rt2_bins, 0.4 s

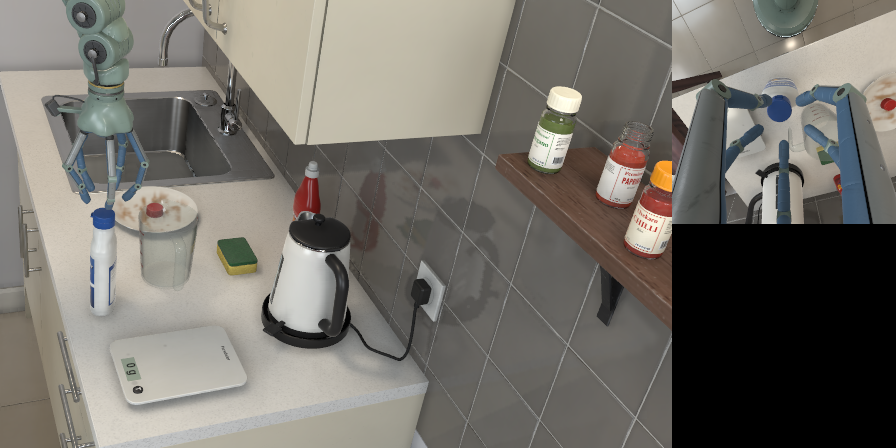R 410 -171 253, 1 1 -100, 96 27 1, 58, tips 0 -35 191, 33 -11 192, 21 28 192, -21 29 192, -33 -11 192. Camera 131 -1548 1100, 41 74 -52, 91 -40 15

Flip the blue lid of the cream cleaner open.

0 126 124 123 128 128 128 173 128 128 128 128 128 128 128 128 128 128 128 128 128 128 128
